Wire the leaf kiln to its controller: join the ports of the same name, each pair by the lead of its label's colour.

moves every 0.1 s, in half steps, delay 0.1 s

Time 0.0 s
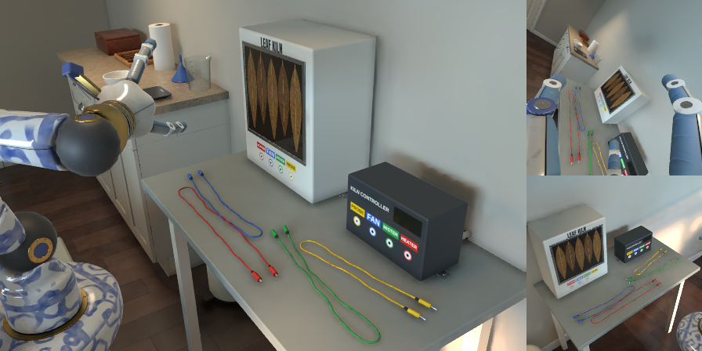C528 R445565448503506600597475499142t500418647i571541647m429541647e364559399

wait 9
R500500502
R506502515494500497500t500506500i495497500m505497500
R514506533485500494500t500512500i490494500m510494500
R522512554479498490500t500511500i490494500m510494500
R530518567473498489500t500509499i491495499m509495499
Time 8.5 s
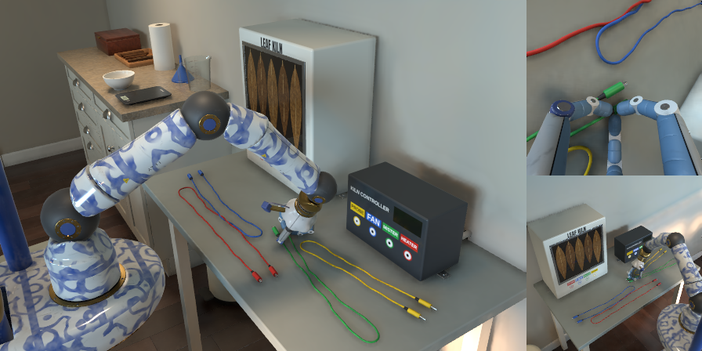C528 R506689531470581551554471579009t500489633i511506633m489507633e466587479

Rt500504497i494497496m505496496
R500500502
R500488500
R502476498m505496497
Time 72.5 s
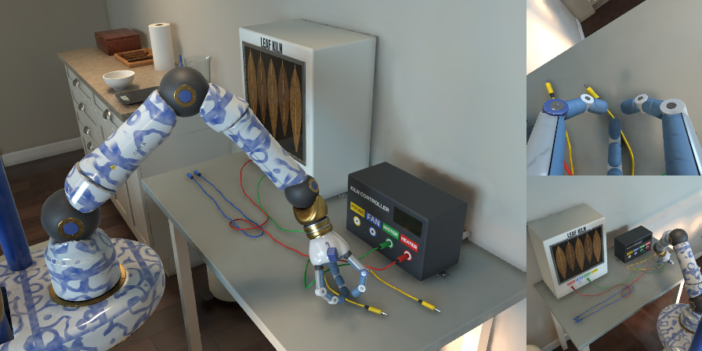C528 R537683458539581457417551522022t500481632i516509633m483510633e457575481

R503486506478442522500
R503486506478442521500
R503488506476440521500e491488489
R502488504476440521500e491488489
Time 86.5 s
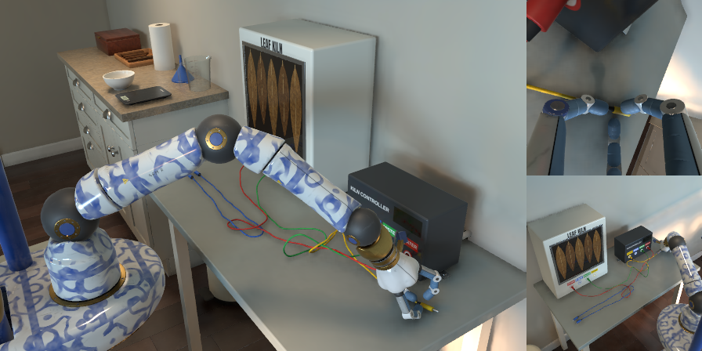C528 R576687458557582506549472417021t500482632i516509633m483510633e473597473

R492504499t500498502
R476504501e490480505
R462502500t500497502
R454502503
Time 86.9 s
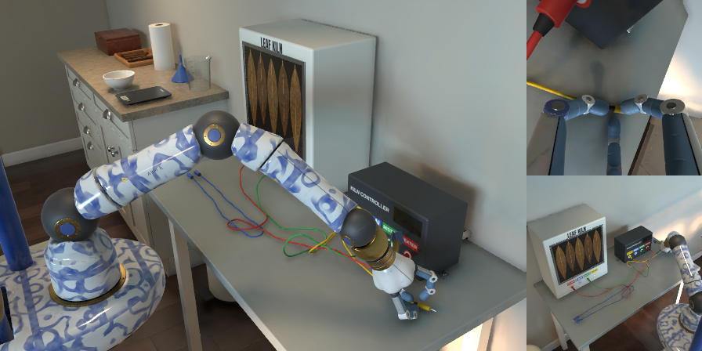C528 R573687458557582506549472417021t500483632i516509633m483510633e472595473

R450504503t500496502
R448504502
R446502502t500496502
R448504504
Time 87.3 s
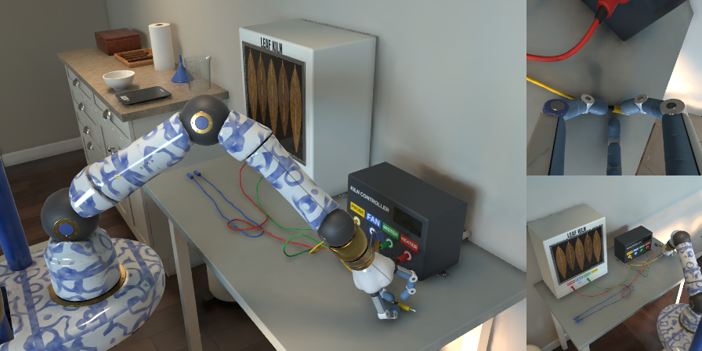C528 R562687458557582506548472417022t500482632i516509633m483510633e467586471

R448504506
R446504504
R448502504500498500500e476470446
R448504504e478474482
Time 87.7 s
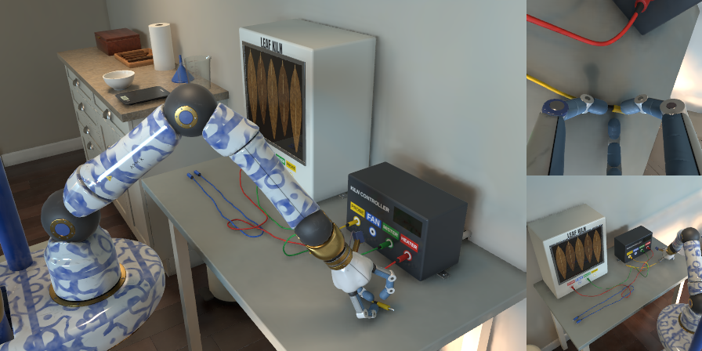C528 R552687459557582505548471417022t500481633i516509633m483510633e462578463

R450504503e483480530
R456502505e485484548
R470502501e490492535
hold
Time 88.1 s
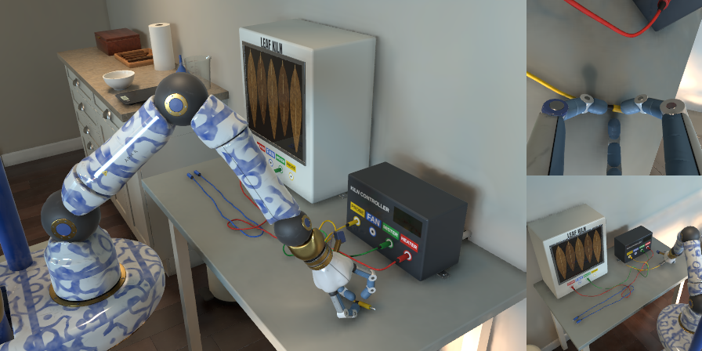C528 R542688460557582506549472417022t500481633i516509633m483510633e458574465

hold
hold
R498502500498500500500
R496496500498504500500
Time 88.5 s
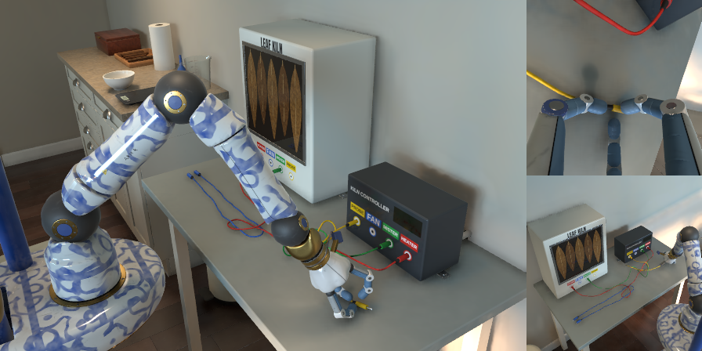C528 R541688459557582506549472417023t500480633i516509633m483510633e458573466

R490484501498512500500
R484472504498524500500t500499501
R485466506498538498500t500502499
R487466511498550496500
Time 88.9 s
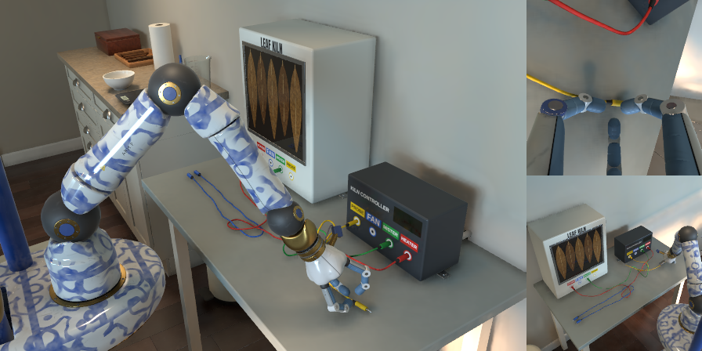C528 R539684460557582498537471412024t500479634i516509633m483510633e455570470

R490468515498556496500
R490470517498558498500
R492472519498554498500
R494480521496548498500
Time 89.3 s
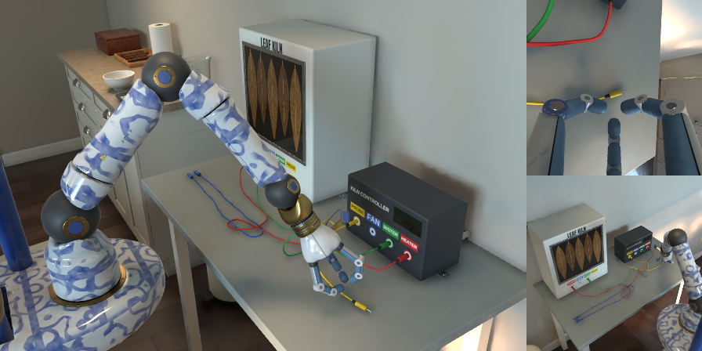C528 R536677462553581475498471404022t500480633i516509633m483510633e448569486

R498490520496540498500
R504502514498528498500e510516515
R508514503500516500500e518516500
R508516495500508500500e516514498
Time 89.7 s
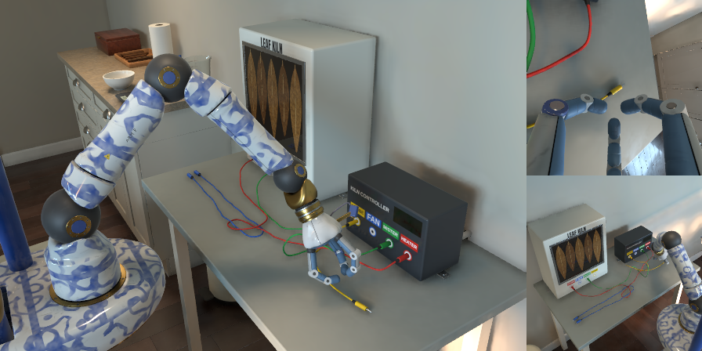C528 R536676465545580461473470408022t500481633i516509633m483510633e448571492

hold
hold
hold
hold
R511510491500504500500
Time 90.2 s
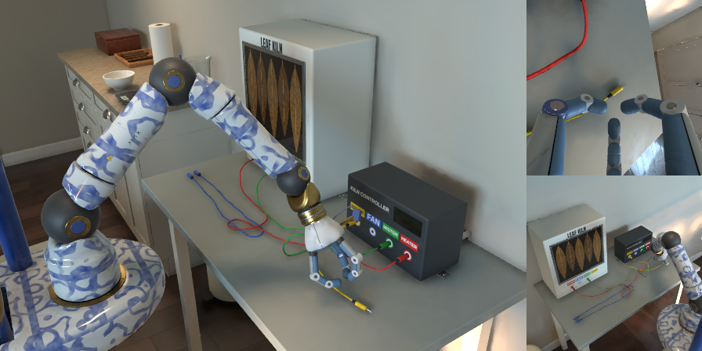C528 R536678465544580460471470409022t500481633i516509633m483510633e450573492

R520522480500510500500
R524532477500514500500
R520534482500512500500
R513532487500508500500e527526493
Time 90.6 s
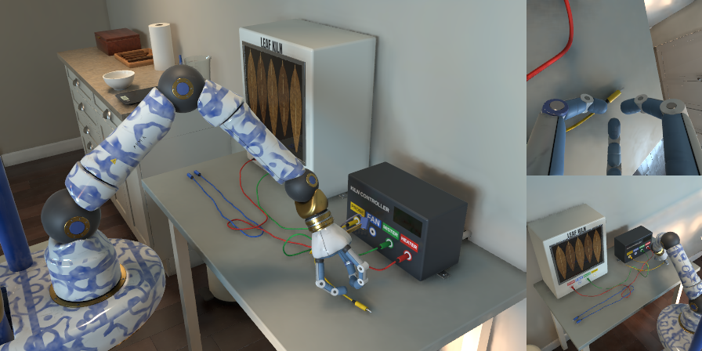C528 R540682461541580457465470411022t500481633i516509633m483510633e455578492

R507528491e519518494
R504520496e510512499
R502514498
hold
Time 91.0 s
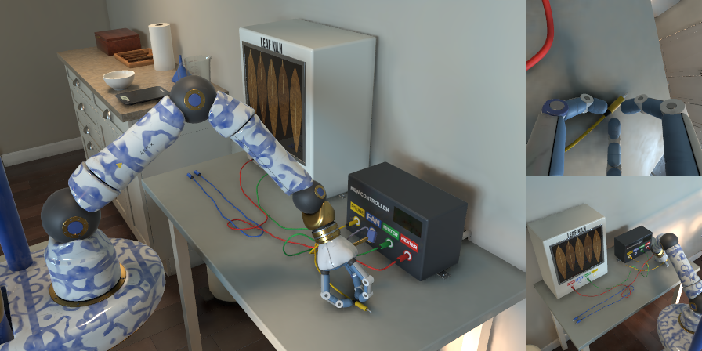C528 R542688459540580455462470412022t500481633i516509633m483510633e459583491

hold
Rt500502500i498499500m502499500
Rt500504500i496498500m504498500
Ri496498500m504498500
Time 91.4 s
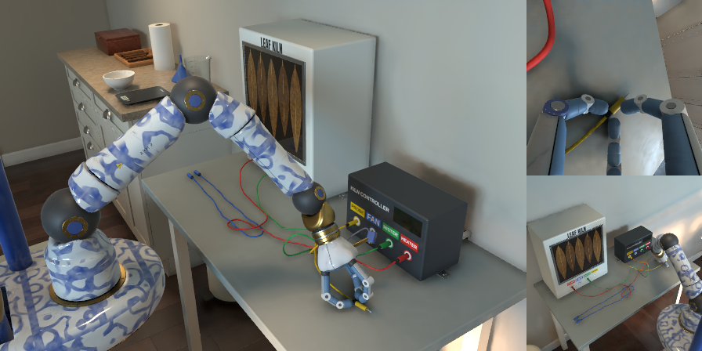C528 R542688460540580456462471412020t500483632i515509633m484509633e459583491

Rt500504501i496498500m504498500
Rt500503501i496498500m504497500
Rt500504501i496498500m504497500
Rt500504500i496497500m504497500
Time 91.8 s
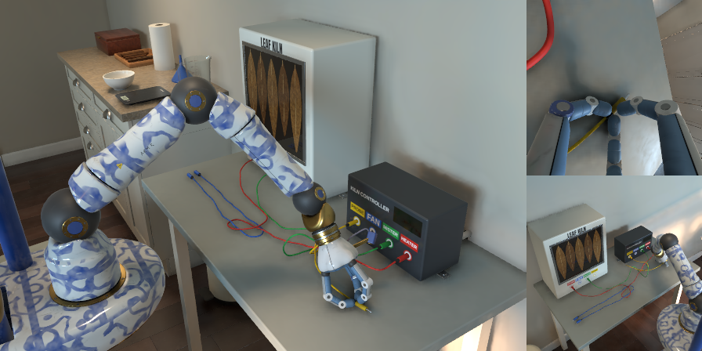C528 R542689459540580456462471412009t500488632i511506633m489506633e459583491

Rt500499500i496497500m501500500
Rt500499499i496497500
Rt500504498i497499498m505497497
R500500500t500505498i496498497m506496496
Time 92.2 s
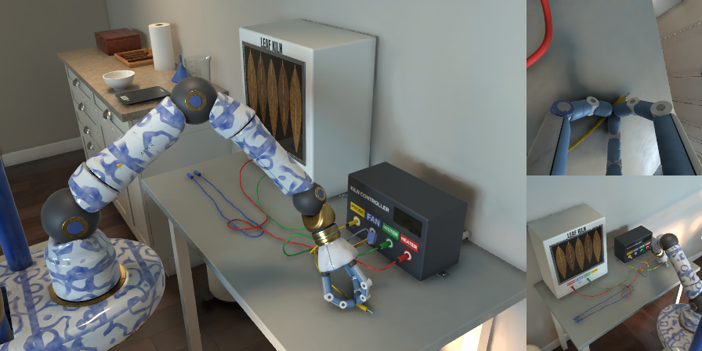C528 R542689459540580456462470412006t500488633i508504633m490506633e459583491

R498490500
R498476502t500505497i497498498m507495495
R496466504t500506496m507495494
R493464509t500506496i496498497m507495494
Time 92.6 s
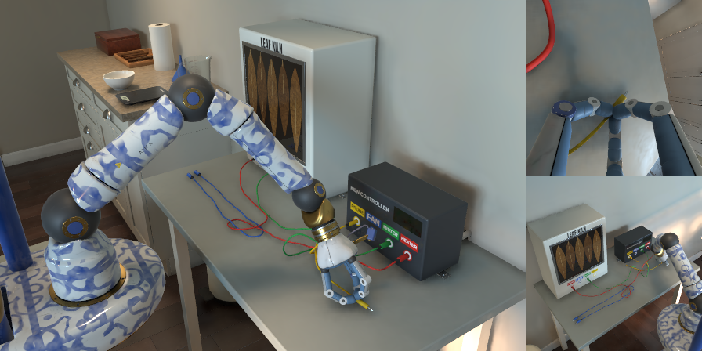C528 R542685460540580456462470412002t500490633i505503631m491506633e458581490

R491470509t500507496i495497497m508494494
R493478509t500507495i494497496m509494493
R496488504
Rt500508494i493496495m510492491
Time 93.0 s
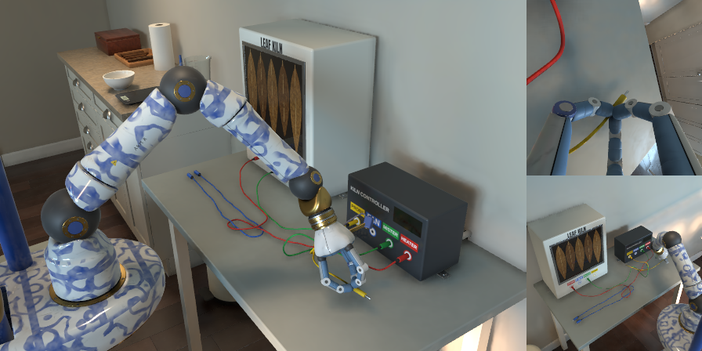C528 R540680461540580456462470412001t500490633i505503630m492506633e455577489

R500500500
Rt500509493i492496494m511492490
R498498502
R493482511500498500500t500509494i493496495m511492491
